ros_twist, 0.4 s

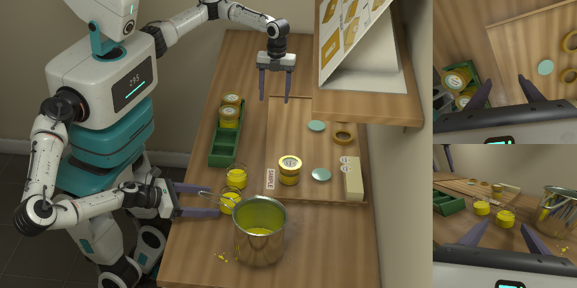R 437 -71 46, 67 65 -34, 70 -72 0, 92. L 414 446 105, 4 -10 -99, 97 26 1, 77. Base. Camera 1087 -1220 1290, -38 69 -61, 88 47 -1

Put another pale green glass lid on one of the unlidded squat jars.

right_twist: {linear: {x: 0.000, y: 0.000, z: 0.000}, angular: {x: 0.00, y: 0.00, z: 0.00}}
right_gripper: {position: 0.092}
left_twist: {linear: {x: 0.221, y: 0.049, z: -0.037}, angular: {x: -0.15, y: -0.03, z: 0.62}}
left_gripper: {position: 0.077}
cmd_vel: {linear: {x: 0.000, y: 0.000}, angular: {z: 0.000}}
